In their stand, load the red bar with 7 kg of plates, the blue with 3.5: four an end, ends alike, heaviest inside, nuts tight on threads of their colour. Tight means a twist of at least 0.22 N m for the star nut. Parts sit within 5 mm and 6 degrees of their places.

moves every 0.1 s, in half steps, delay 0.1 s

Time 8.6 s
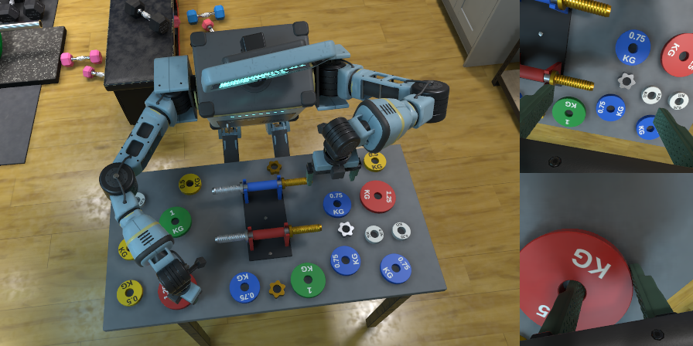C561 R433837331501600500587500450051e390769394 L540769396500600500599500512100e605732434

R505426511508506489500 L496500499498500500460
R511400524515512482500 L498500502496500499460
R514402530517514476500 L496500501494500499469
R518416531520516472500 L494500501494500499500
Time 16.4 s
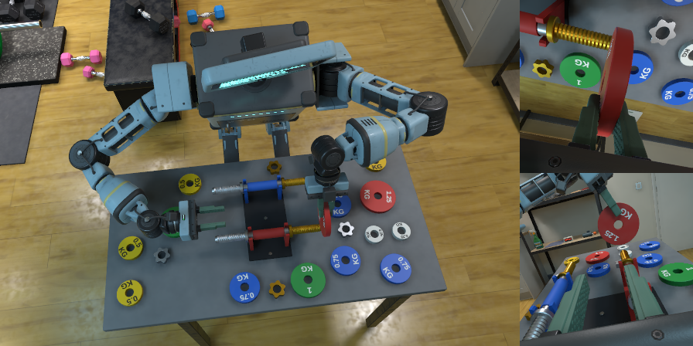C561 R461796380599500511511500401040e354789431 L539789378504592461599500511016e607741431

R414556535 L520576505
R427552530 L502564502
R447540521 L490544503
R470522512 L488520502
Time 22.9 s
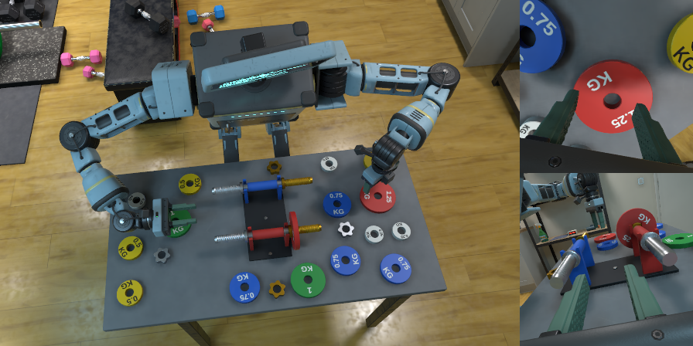C561 R439811389599500511511500401040e347784444 L583820417500600500579500561060e632764477

L500542470
L499554464
L500554474
L500546488
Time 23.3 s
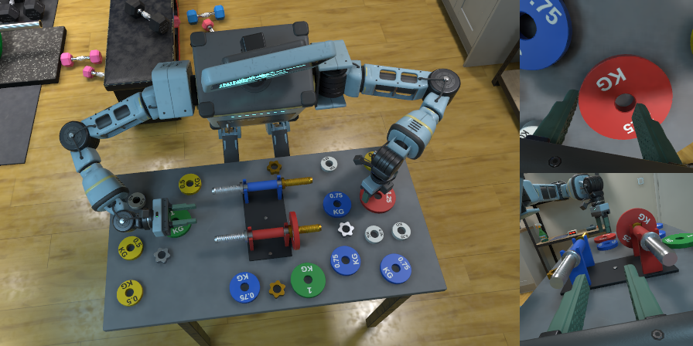C561 R439811389599500511511500401040e347784444 L583829411500600500579500561060e631765471

L501536496e497502490
L500528498
L500516500
hold
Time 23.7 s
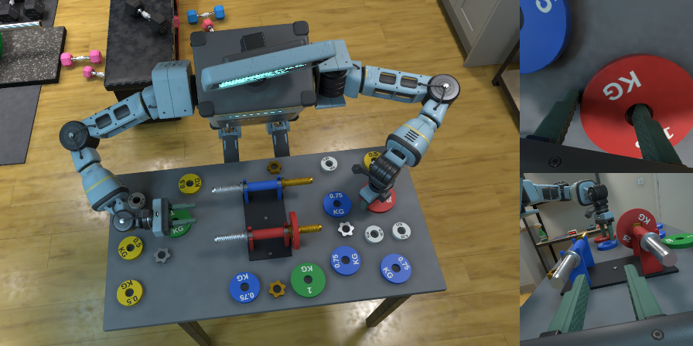C561 R439811389599500511511500401040e347784444 L583838409500600500579500561060e630766468

hold
L500500500500500498460
L500500500500500498460
L500502500500500500460
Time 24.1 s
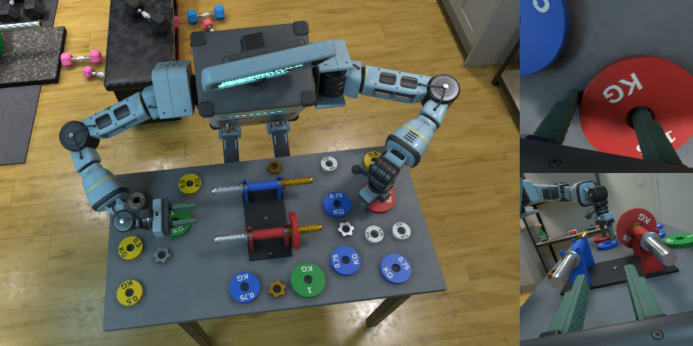C561 R439811389599500511511500401040e347784444 L583838410500600500579500561056e630766468

L502502500500500500490
L500502500500500500490
L500502500500500500490
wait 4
R506500499495496503500 L500488500
R514498500489492509500 L498474498
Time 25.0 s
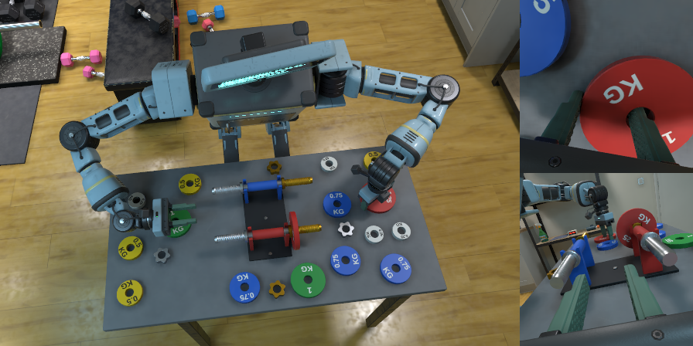C561 R439811389599500511511500401040e347784444 L583838410500600500579500561051e630766468

R520494503482490514500 L489448492503496506500
R522492505477486517500 L475428491507492511500
R524492503475484521500 L464418485508490515500
R524490501473484522500 L456424480511488522500
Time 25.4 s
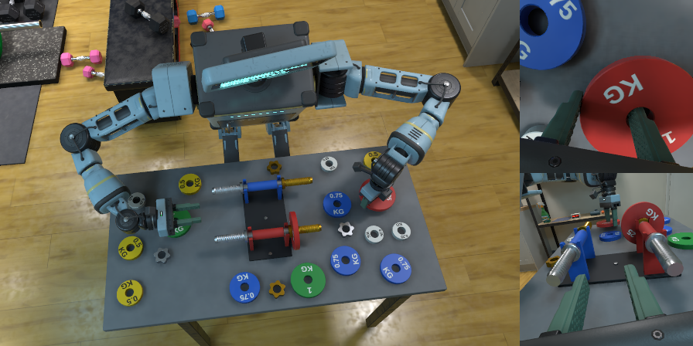C561 R443810390598511518520489403040e348784441 L580829409494600502577504564051e630764468

R522486503473484520500 L453432477511488524500
R520486503473484520500e504498486 L450438479511488524500e490480468
R518484502473484522500e510488473 L450438479511486524500e490480468
R518484500473484522500 L450440479511486524500e488486470
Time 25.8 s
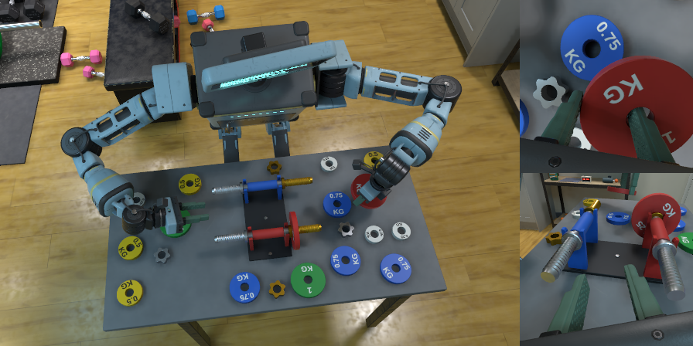C561 R449807390590534526536473411040e351783434 L568814404473596509568513572051e628760461

R516482500473484520500 L452444479513486524500e488490470
R516480502473484520500 L450446479513488524500e488490470
R516480500473484520500 L451448477511488524500e486488470
R514480500473484520500 L451450477511486524500e488492472
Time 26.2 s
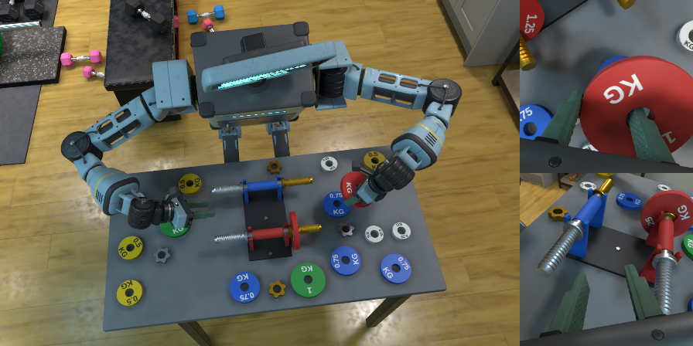C561 R452803390581552527550463421040e353781429 L559804399456589512559518579051e626759456

R512478500473484522500 L451452477511486526500e487492476
R512478500473482522500 L451454477513486526500
R512478498473482520500 L449458477513486524500
R512476498473484520500 L449460475513488524500
